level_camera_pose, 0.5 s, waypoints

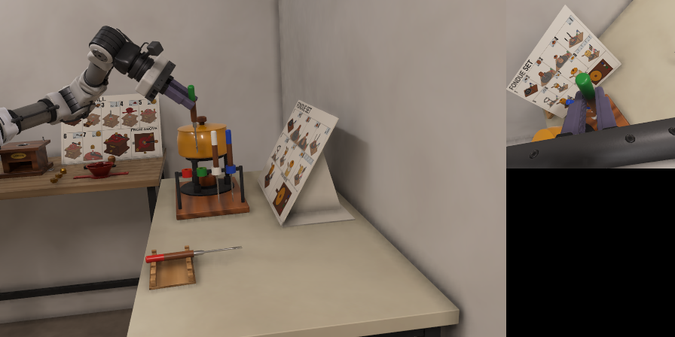R -157 122 1133, 77 63 12, -22 44 -87, 14. Base. Camera 445, -1 25 97, 100 6 0
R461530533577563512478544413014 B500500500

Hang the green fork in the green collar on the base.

R459532560580558513515502401007
